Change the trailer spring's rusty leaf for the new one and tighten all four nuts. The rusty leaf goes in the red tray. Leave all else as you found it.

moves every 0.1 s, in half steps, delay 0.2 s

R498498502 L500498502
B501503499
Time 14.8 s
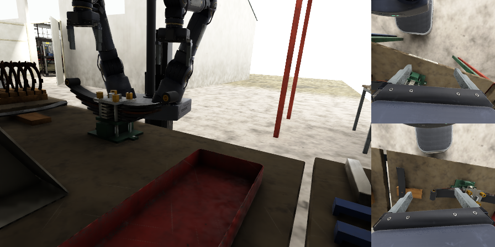C516 R402495472500600500596500471110e383435548 L486505471500600500596500471110e518436541

B504509496
R502500502 L500500502 B507519492
B511529489
B515539485
B518546482
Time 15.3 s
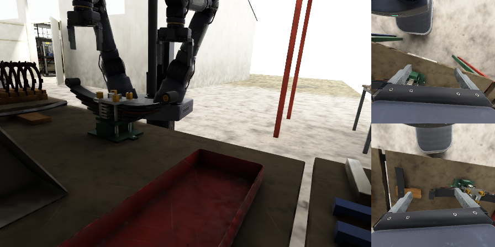C516 R404495470500600500595500470110e385435546 L488505467500600500595500470110e521436538

B521553479
B524560476
B526564474
B526567473
B527568473
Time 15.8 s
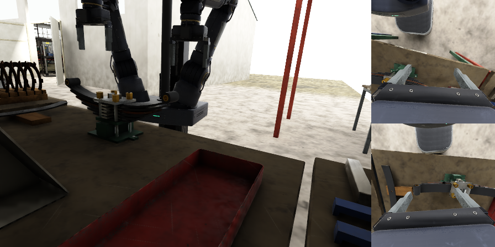C516 R418495455500600500593500463110e404435534 L503505446500600500593500463110e538436517

B527566474
B526565474
B524562476
B523559477
B521553479
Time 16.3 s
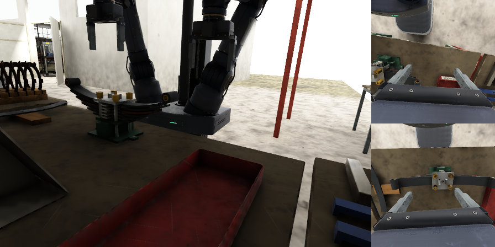C516 R435495434500600500589500454110e428435514 L518505418500600500589500454110e560436485

B517544482
B514537485
B511527489
B507517493
B503508497
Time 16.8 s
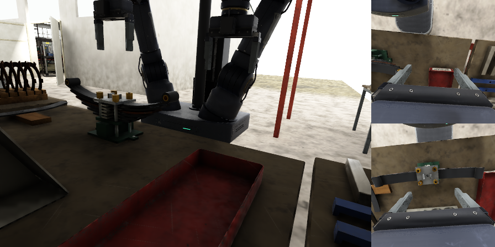C516 R446495419500600500586500449110e445435499 L528505398500600500586500449110e575436460

hold
R499498504
hold
hold
hold
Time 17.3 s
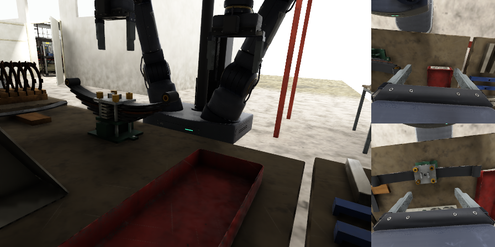C516 R447495418500600500585500448110e448435496 L529505395500600500585500448110e578436455

hold
R497504507500518500465 L511500492
R494508511500540500500 L527502479
R491514518500566500500 L546504463
R488518524500586500500 L560504449
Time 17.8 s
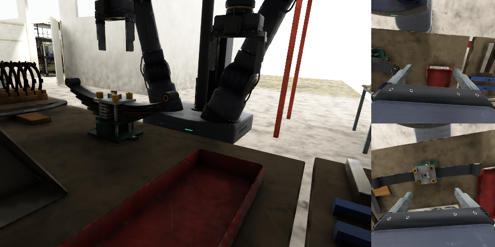C516 R447496418500600500581500441110e448435496 L530505394500600500585500448110e577436455

R487522527500598500500 L574506436
R484522525498598500500 L579508431
R486522525500600500500 L578508435
R487522527500600500500 L567506443
R487522527500598500500 L549504459
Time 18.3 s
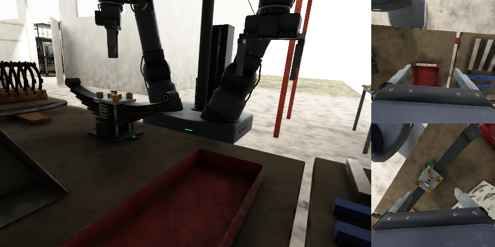C516 R444501423500600500516500401106e449434501 L547507378500600501585501448110e575436451

R484520525500592500500 L534502474
R487516521500574500500 L516500489
R493510516500554500500
R496506509500528500500
hold
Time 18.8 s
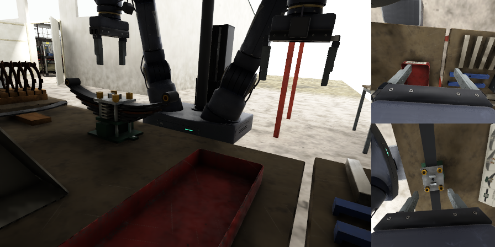C516 R440506429500600500442500418075e451433505 L557508370500600500585500448110e573436445

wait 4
R501498504
L499496504
R501498504
R501498504
hold
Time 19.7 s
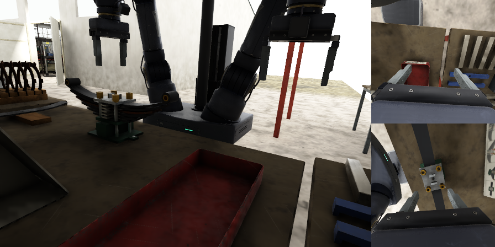C516 R440507429500600500436500423075e451433505 L557508370500600500585500448110e573436446

hold
R497510509498508500460
R497526517498518500460
R495546529500532500460
R492560536500540500500
R492562536500540500500
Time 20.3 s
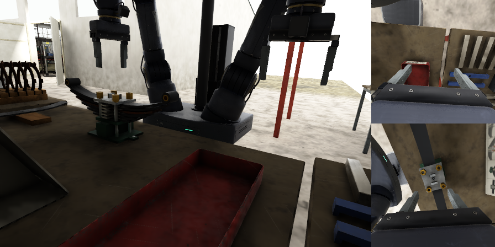C516 R440509431500600499432500426075e451432507 L557508370500600500585500448110e573436446

R493554530500532500465
R495544519500522500500
R498534511500512500500
R499528506
R501524504
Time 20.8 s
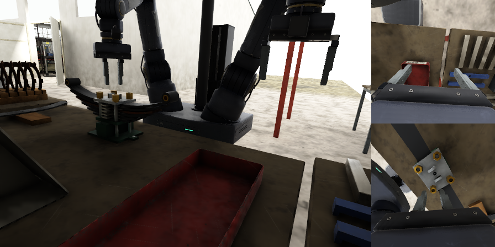C516 R438524438500600500414500450025e450432508 L557508370500600500585500448110e573436446

R501514504
R500504502498500500484
hold
hold
hold
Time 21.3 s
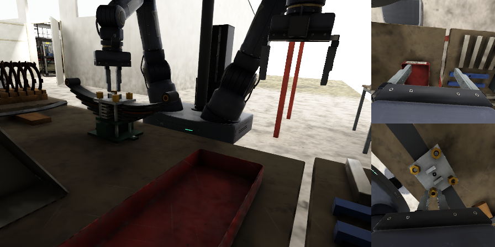C516 R438529438500600500413500451019e451432506 L556508370500600500585500448110e573436446

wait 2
R503500504500474500500
R503500504500446500500
R503500504502414500500
R503500504502392500500
R503500504500378500500
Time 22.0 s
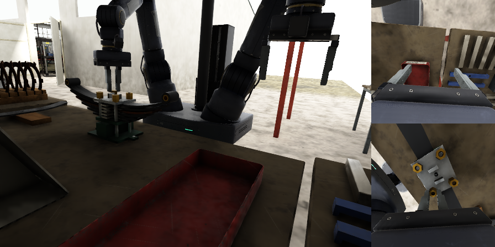C516 R438529438500600499422499437018e450433507 L557508370500600500585500448110e573436446

R503500504500374500500
R503500504502378500500
R503500504502378500500
R503500506502374500500
R503500506502374500500
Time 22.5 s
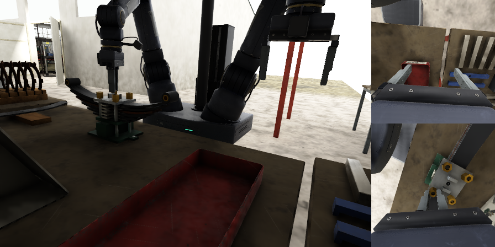C516 R438528438500600499511499401018e445433508 L556508370500600500585500448110e573436446

R503500506502378500500
R503500506502374500500
R503500506502378500500
R501500506502376500500
R501500506502376500500e494502499
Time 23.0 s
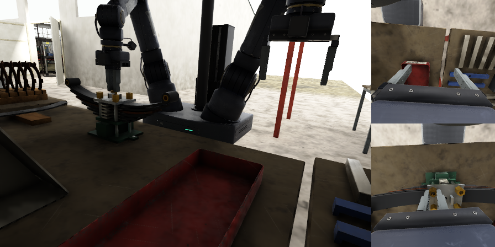C516 R438528438500600499593500463018e441434508 L557508370500600500585500448110e573436446

R501500506502376502500
R501500506500376502500
R501500506500376500500
R501500506502376500500
R501500506502378502500
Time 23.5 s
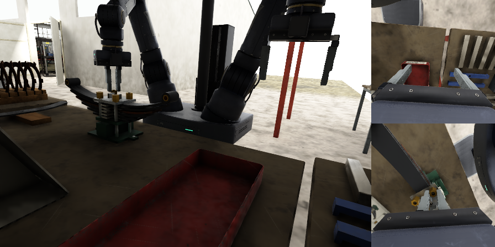C516 R438528438500600500577501564018e438435509 L557508370500600500585500448110e573436446

R501500506500376500500
R499500504500378500500
R499500504500376500500
R501500504500380500500
R501500504500398502500
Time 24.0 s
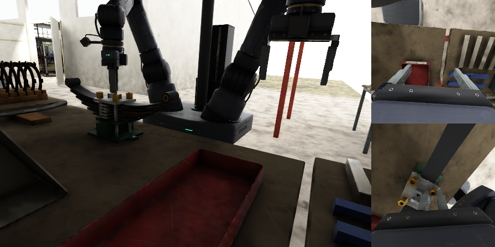C516 R438528438500600499479501598018e435436509 L557508370500600500585500448110e573436446

R501498504500426500510
R501498504500460500509
R501496504
hold
hold
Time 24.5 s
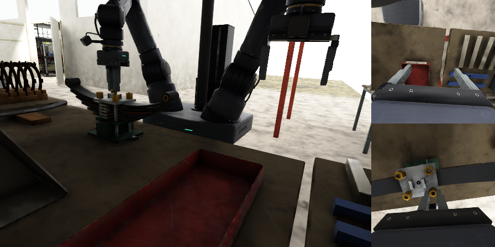C516 R438528438500600499417500556018e432437510 L556508370500600500585500448110e573436446

R500498500500500500500
hold
hold
hold
R500500500500526500500
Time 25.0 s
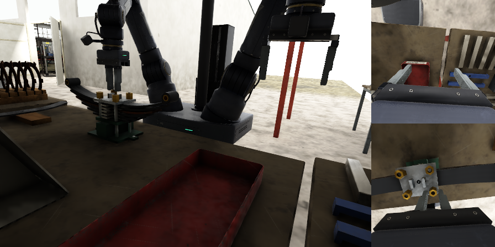C516 R438528438500600500417500555027e432437510 L557508370500600500585500448110e573436446

R500500498500554500500
R500500498500588500500
R500498500500608500500
R500498502500620500500
R498498502500624500500
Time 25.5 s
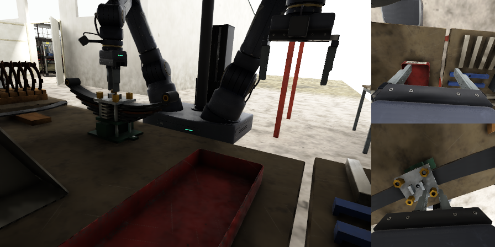C516 R438528438500600500440500580027e433437509 L557508370500600500585500448110e573436446

R498500502500622500500
R500500502500622500500
R501500504500624500500
R501498504500622500500
R500498502500622500500e520494496
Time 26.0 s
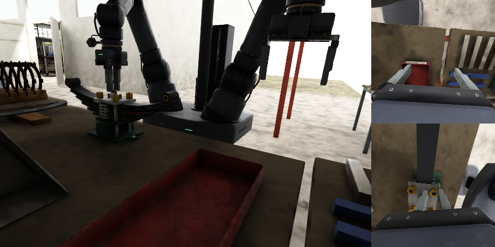C516 R438528438500600500542500591027e436436509 L557508370500600500585500448110e573436446

R500498502500624500500
R500500502500622500500
R500500502500624500500
R500500502500624500500
R500498502500624500500
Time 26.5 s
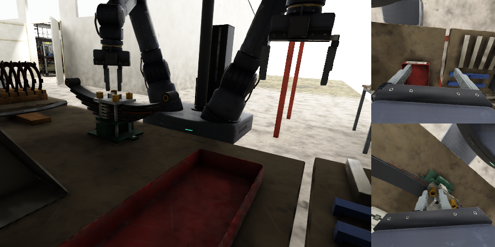C516 R438528438500600500600500506027e440435508 L557508370500600500585500448110e573436446

R500498502500626500500
R500498502500624500500
R500498502500622500500
R500500502500622500500
R498500502498624500500
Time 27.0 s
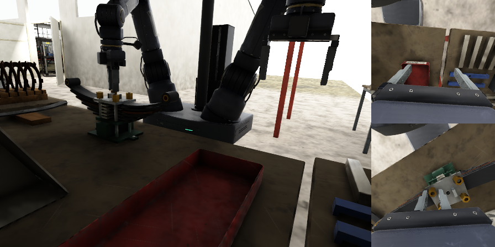C516 R438528438500600500551500414027e444434507 L557508370500600500585500448110e573436446

R498500502498626500500
R501498504500626500500
R500498502500618500485
R500498502500598500500e525496493
R500500502500576500500
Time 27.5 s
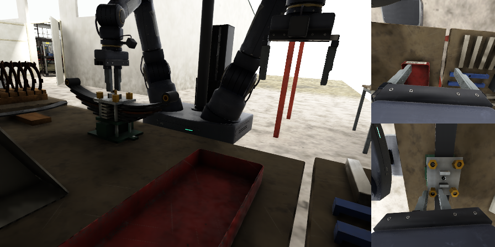C516 R438528438500600500447500415027e448433507 L557508370500600500585500448110e573436446

R500500502500542500500
R498500502500512500500
R498498502500476500500
R498498502500446500500
R498498502500414500493
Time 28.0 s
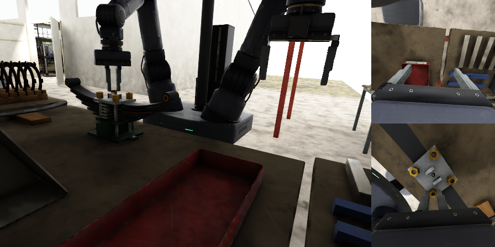C516 R438528438500600500411500455018e452432506 L557508370500600500585500448110e573436446

R498498502498392500504
R498498502500378500500
R498498502500378500500
R498498500500376500500
R498498500498376500500
